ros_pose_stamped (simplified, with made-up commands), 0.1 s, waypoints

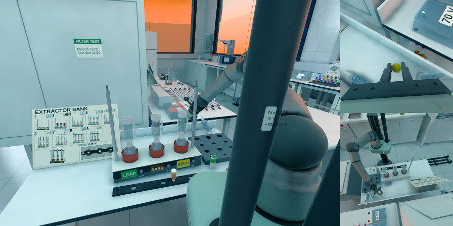R 723 184 107, 36 47 -81, 79 -61 0, 26. Base. Camera -281 272 569, 93 0 -36, 0 -100 1
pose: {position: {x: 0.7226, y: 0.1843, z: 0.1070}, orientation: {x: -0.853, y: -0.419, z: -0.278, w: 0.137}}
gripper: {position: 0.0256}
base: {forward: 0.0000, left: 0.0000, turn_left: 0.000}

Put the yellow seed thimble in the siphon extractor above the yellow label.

pose: {position: {x: 0.7203, y: 0.1880, z: 0.1500}, orientation: {x: -0.853, y: -0.419, z: -0.278, w: 0.137}}
gripper: {position: 0.0005}
base: {forward: 0.0001, left: 0.0000, turn_left: 0.000}
